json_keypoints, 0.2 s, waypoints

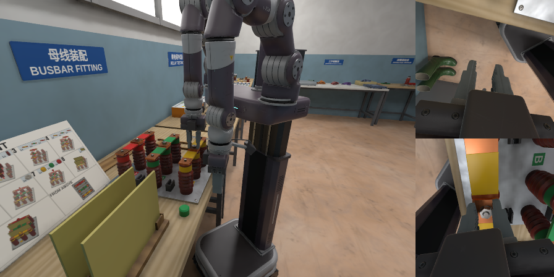R 283 -12 1017, 1 2 -100, 78 -63 0, 25. L 324 228 982, 0 0 -100, -70 -72 0, 27. Base. Camera 618 631 1351, -49 -78 -39, -85 53 1
{"right": {"points": [280.9, -13.6, 1137.3, 265.2, 2.5, 1017.3, 299.8, -25.6, 1017.3]}, "left": {"points": [324.4, 227.2, 1102.5, 308.0, 210.9, 982.4, 340.6, 244.4, 982.5]}, "base": [0.0, 0.0, 0.000]}

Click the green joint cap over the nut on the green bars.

{"right": {"points": [280.4, -15.4, 1136.6, 264.3, 1.1, 1016.8, 299.1, -26.8, 1016.6]}, "left": {"points": [322.8, 227.4, 1102.6, 308.3, 210.4, 982.4, 340.8, 244.0, 982.8]}, "base": [0.1, -0.4, 0.000]}
